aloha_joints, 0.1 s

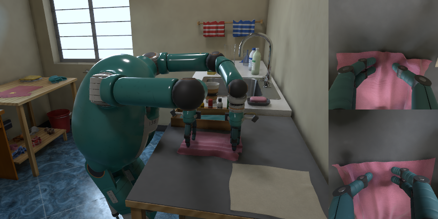R joints 105 43 -84 127 88 -78 17, 308 -28 17, -1 1 -100, 0 100 1, 41, tips 0 -33 146, 12 25 146, -12 25 146. L joints 107 29 -85 80 -85 81 -17, 494 -24 18, 1 2 -100, 0 -100 -2, 36, tips 0 29 146, 12 -24 147, -12 -24 146. Torso joints 452. Base. Camera 516 -1000 524, -29 89 -35, 95 30 -4
[1.868, 0.509, -1.485, 1.404, -1.483, 1.410, -0.296, 0.28, 0.000, 0.029, 0.146, 0.012, -0.024, 0.147, -0.012, -0.024, 0.146, 1.828, 0.742, -1.473, 2.224, 1.541, -1.357, 0.296, 0.32, 0.000, -0.033, 0.146, 0.012, 0.025, 0.146, -0.012, 0.025, 0.146, 0.452, 0.000, 0.000, 0.000]

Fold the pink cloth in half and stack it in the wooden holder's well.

[1.869, 0.509, -1.486, 1.403, -1.484, 1.413, -0.297, 0.20, 0.000, 0.023, 0.146, 0.012, -0.019, 0.147, -0.012, -0.019, 0.147, 1.821, 0.744, -1.475, 2.224, 1.532, -1.347, 0.295, 0.20, 0.000, -0.032, 0.146, 0.012, 0.021, 0.146, -0.012, 0.020, 0.146, 0.452, 0.000, 0.000, 0.000]
